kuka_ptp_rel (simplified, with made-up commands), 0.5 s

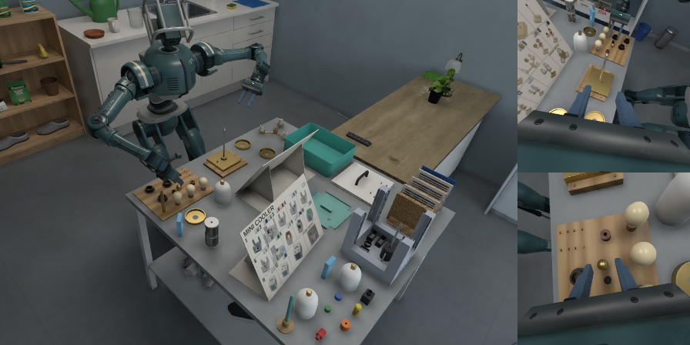R joints 57 64 -70 84 109 -73 98, 456 -315 76, -5 52 -85, 100 7 -1, 40. L joints 90 73 -84 118 -54 56 -44, 411 166 288, 12 -76 -64, -99 -16 0, 45. Torso joints 365. Base. Camera 1527 -1063 1193, -48 61 -63, 74 67 8

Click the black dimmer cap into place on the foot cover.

R: PTP_REL {A1 -0.74, A2 2.09, A3 0.66, A4 -1.32, A5 0.49, A6 0.19, A7 -0.86}
L: PTP_REL {A1 0.02, A2 0.01, A3 0.01, A4 0.05, A5 -0.02, A6 -0.01, A7 0.04}
